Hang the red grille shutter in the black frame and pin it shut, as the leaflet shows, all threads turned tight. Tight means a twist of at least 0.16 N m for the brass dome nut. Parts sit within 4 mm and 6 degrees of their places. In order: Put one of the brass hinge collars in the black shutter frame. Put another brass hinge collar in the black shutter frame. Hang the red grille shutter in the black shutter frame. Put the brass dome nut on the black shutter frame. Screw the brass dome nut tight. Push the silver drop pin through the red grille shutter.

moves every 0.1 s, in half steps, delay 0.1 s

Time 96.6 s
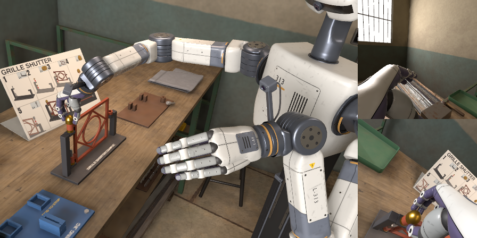C531 R427647470500600500412500547024t515524625i524564625m506562625r490540566l479539559e496596528 L511589362422558524554542573096t515512623i521394624m504394625r487393622l472396602e595646349

Rt500509498i499496499m500498499r500500499
R502500499500502500500t501516496i499492498m500494497r500500497l500500498
R499500498500520500500t501515496i499492498l501500497
R499500498500546500500t502517495i499490497m499492496r500500497
R499500498500574500500t503520494i498489496m499491496r500500497l501501497
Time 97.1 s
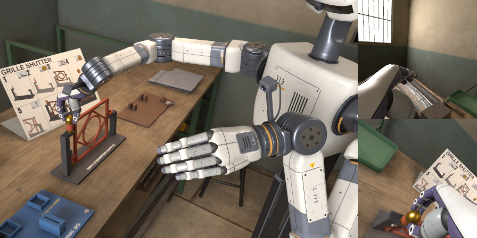C531 R427647470500600500416500555020t514527624i524563625m506561625r490540563l479539557e495597524 L511589362422558524554542573096t515512623i521394624m504394625r487393622l472396602e595646349

R499500498500594500500t505523493i498488496m499490496e479504414
R499500498500588500500t508526491i497487495m500490495r500500497l500500498
R500498500502568499500t511529489i497486495m500488494r500501497l500500498
R500498500502540499500t513528490m500487494l500500498
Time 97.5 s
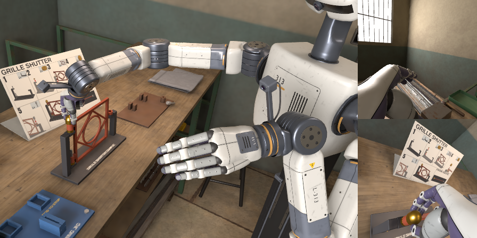C531 R427648470500600500459500591018t508529623i524562625m506561624r490540560l479539554e491598509 L511589362422558524554542573096t515512623i521394624m504394625r487393622l472396602e595646349

Rt514528490r500501498l500501498
Rt515528490r500501498
hold
Rt515528489i497485494m499490495r500501499l500501499
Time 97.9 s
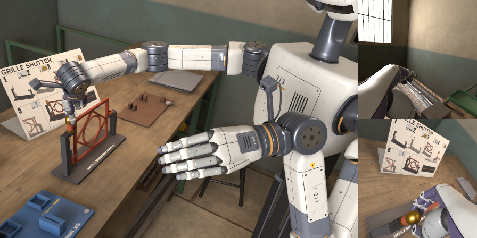C531 R428647470501600501470500595016t510529623i524562625m506558624r490541557l478540552e491598507 L511589362422558524554543573096t515512623i521394624m504394625r487393622l472396602e595646349

Rt509518495i498491497m499494497
Rt501503500i500498500m500499500r500500501l500500501
Rt500498500i501501500m501502500r500499501l500499501
Rt500497500i500503500m501504500
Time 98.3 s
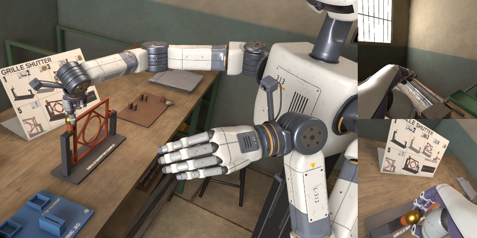C531 R428647470501600501470500596018t509528624i524563625m506559624r490542557l478541552e491598507 L511589362422558524554542573096t515512623i521394624m504394625r487393622l472396602e595646349

Rt502493500i500508500m501510500r500500501l500499501
Rt505493500i500509500m500513501r500500502l500500502
Rt505495500i500506500r500501504l501498503
Rt504499501i500502500m499504501r500500504l501499505
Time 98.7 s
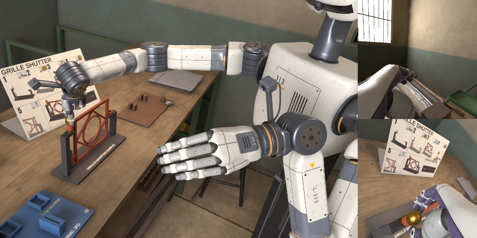C531 R427647470501600500470500596036t512521624i524571625m507571625r490541559l478540554e491598506 L511589362422558524554542573096t515512623i521394624m504394625r487393622l472396602e595646349

R501492502t502494500i500507500m500507500
R501470502t501495500m500506500r500500502l500501503
R500452500r500500502l500500502
R499452498
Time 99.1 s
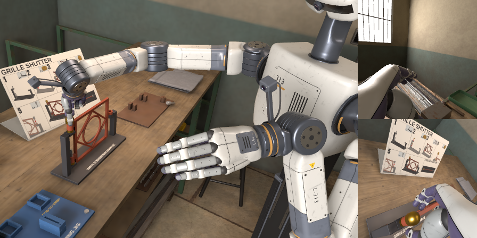C531 R427643470500600500470500596048t515515624i524578625m506578625r490541563l478539559e491596507 L511589362422558524554542573096t515512623i521394624m504394625r487393622l472396602e595646349

R500464500r500500502
R500482500
Rr500499501
Rr500499501
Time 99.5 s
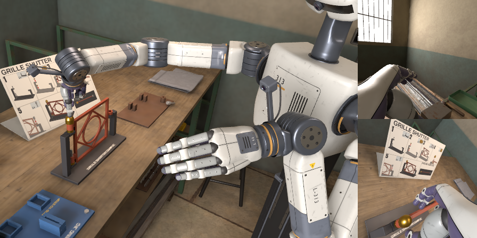C531 R427637470500600500470500596049t515515624i524579625m506579625r490541565l478539560e490594507 L511589362422558524554542573096t515512623i521394624m504394625r487393622l472396602e595646349

hold
hold
Rt500498501i499503501m500498499
Rt500491502i497511502m499484491
Rt500482501i495516501m499469474
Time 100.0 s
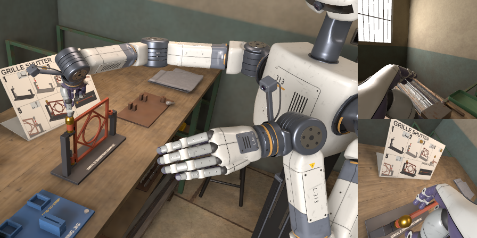C531 R427637470501600500470500596052t515511625i523584627m506574622r490540566l478539560e490594507 L511589362422558524554542573096t515512623i521394624m504394625r487393622l472396602e595646349

Rt500479499i494520498m500469458
Rt500483497i494515496m502482465
Rm501495478
hold
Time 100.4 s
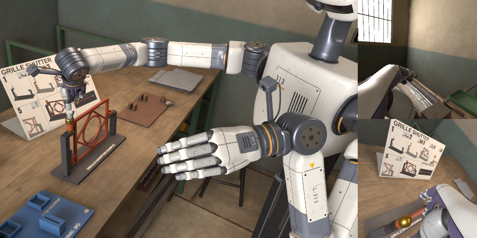C531 R427638470501600500470500596068t515489623i516602625m506543579r490540566l478539560e490594507 L511589362422558524554542573096t515512623i521394624m504394625r487393622l472396602e595646349

Rm500500495
hold
hold
hold
Rt501500500
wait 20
R514502525500498500500t500515501i500491500e503486535
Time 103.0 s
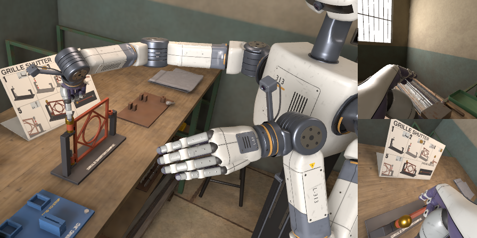C531 R427638470501600500470500596069t515488623i515601625m506543574r490540566l478539560e490594507 L511589362422558524554542573096t515512623i521394624m504394625r487393622l472396602e595646349

R530508550503496501500t500517499i500489500e511476573
R544512579504494500500t500515495i500490499e520466602
R556516594504492499500t500512488i500490488e527470608
R562518603504490499500t501511485i501488482
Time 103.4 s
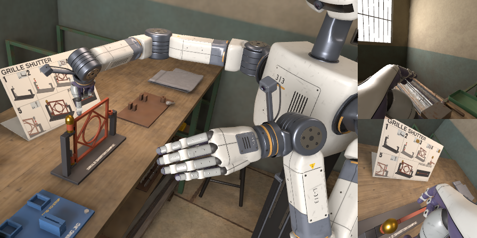C531 R435640484500600503466497594041t516508618i515587623m506543574r490540566l478539560e494588524 L511589362422558524554542573096t515512623i521394624m504394625r487393622l472396602e595646349

R561518601504490499500t501512488i501490485
R559518597504492500500t501513494i501490493
R560520599506492500500i501490499
R560522599506490500500t500503500i501495500
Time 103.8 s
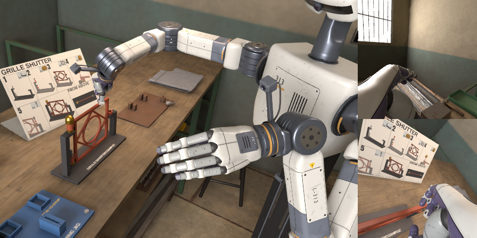C531 R448644504499600506460494592019t517523607i517572608m506543574r490540566l478539560e505589546 L511589362422558524554542573096t515512623i521394624m504394625r487393622l472396602e594646349

R560522599506490498500t500499500i501495500
R560524599504490499500
R559524597504492500500t500501500
R560526599504492500500t500504500
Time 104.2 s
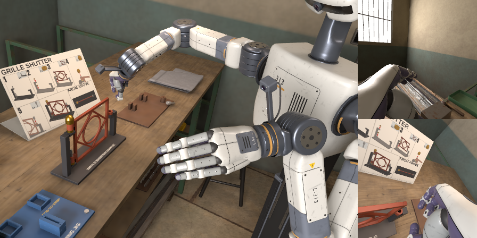C531 R460648525499600509454491588017t517523607i518567608m506543574r490540566l478539560e521588563 L511589362422558524554542573096t515512623i521394624m504394625r487393622l472396602e594646349

R559528597506492500500t500503499i500497499
R559528595504492500500t501503499i499500500
R559532597504490500500t500502499i500497499r500500499
R559532597504490500500t500501500i500501500r499500500
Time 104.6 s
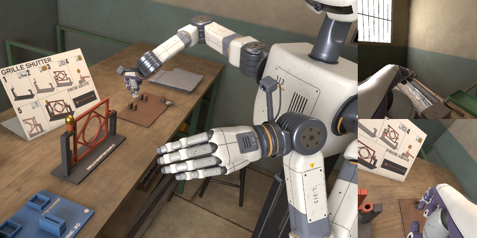C531 R472655545498599513448488585012t517527606i517566607m506543574r490540566l478539560e541584575 L511589362422558524554542573096t515512623i521394624m504394625r487393622l472396602e594646349

R559532597505492502500e594472532
R559534595505492502500r500500501e589472523
R559536595504492500500e586474518
R557536596504492500500
